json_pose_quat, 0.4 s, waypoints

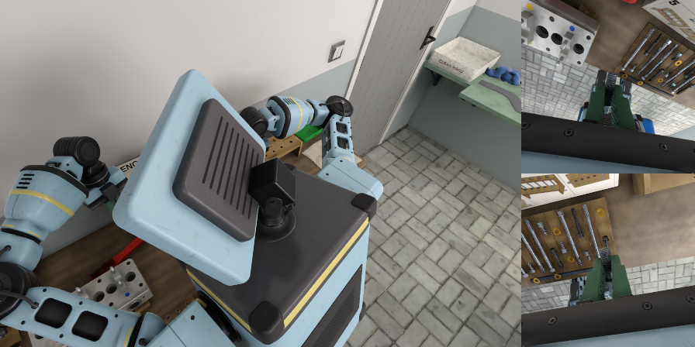R 344 -248 218, -1 0 -100, -12 -99 0, 10. L 437 164 287, -32 -5 -95, 12 -99 1, 10. Base. Camera -106 269 1002, 40 -51 -76, -74 -67 7
{"right": {"position": [0.344, -0.248, 0.218], "rotation": [0.001, 0.998, -0.062, -0.003], "gripper": 0.010}, "left": {"position": [0.437, 0.164, 0.287], "rotation": [0.014, 0.985, 0.056, -0.164], "gripper": 0.010}, "base": [0.000, 0.000, 0.000]}

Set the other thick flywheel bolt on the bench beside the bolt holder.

{"right": {"position": [0.344, -0.249, 0.218], "rotation": [0.001, 0.998, -0.058, -0.008], "gripper": 0.000}, "left": {"position": [0.436, 0.163, 0.287], "rotation": [0.013, 0.985, 0.056, -0.165], "gripper": 0.000}, "base": [-0.005, -0.069, -0.005]}
